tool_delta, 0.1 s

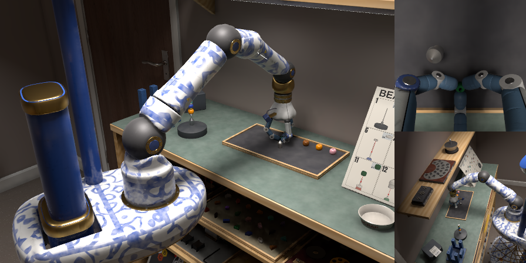R 260 685 1378, 0 100 0, -27 0 96, 10, tips 0 -13 132, 11 5 133, -12 7 132. Base. Camera 694, -2 42 91, 100 5 0

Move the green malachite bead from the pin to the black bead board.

R500500500500500500504t500498499i501501499m499501499 B500500500
